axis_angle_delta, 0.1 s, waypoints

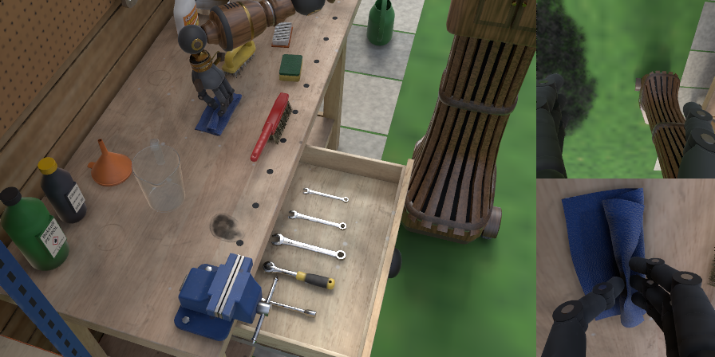R 448 -743 201, 1 21 -98, 6 98 21, 4, tips 0 -11 144, 23 13 147, 0 11 150, -23 13 147. L 435 371 454, 0 0 -100, 0 -100 0, 126, tips 0 76 145, 23 -74 147, 0 -74 147, -23 -74 147. Camera 1517 -174 1350, -58 -23 -78, -32 95 -5

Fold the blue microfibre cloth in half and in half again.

right position: -0.2 -0.5 -0.1; rotation: -0.04 -0.05 -1.00 0.2; gripper: 0.0; thumb: 0.0 0.4 -0.1; index: 0.0 0.0 0.0; middle: 0.0 -0.5 -0.1; ring: 0.0 0.0 0.0
left position: -0.1 -0.1 0.0; rotation: 0.09 -0.42 -0.90 0.2
